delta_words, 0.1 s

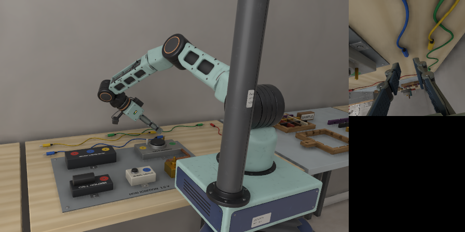R -53 471 1243, 68 64 36, -47 0 88, 32. Base. Camera 524, 2 31 95, 100 -6 0

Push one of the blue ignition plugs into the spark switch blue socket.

R right 5 down 22 away 5 tipaway 0 B500500500
